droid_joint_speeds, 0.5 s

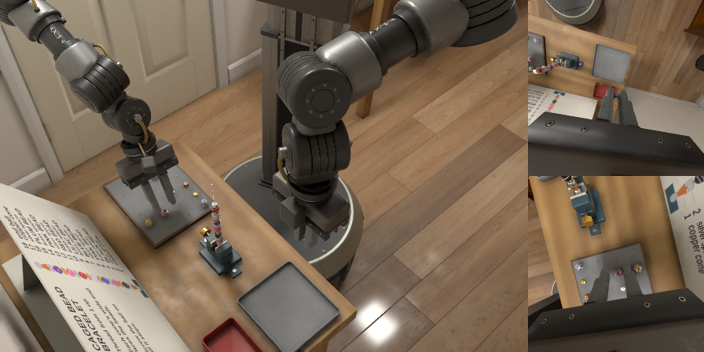R joints 80 22 -112 99 -41 -17 -83, 517 -62 61, 19 36 -91, 88 -47 0, 25. L joints 112 26 -122 79 -71 24 118, 609 281 277, 0 -1 -100, 40 92 0, 11. Torso joints 831. Base. Camera 1091 430 1045, -57 -26 -78, -41 91 0

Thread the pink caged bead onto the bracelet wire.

[-0.03, 0.00, -0.01, -0.03, 0.03, 0.00, -0.04, 0.77, 0.00, 0.00, 0.00, 0.00, 0.00, 0.00, 0.00, 1.00, 0.000, 0.000, 0.000, 0.000]
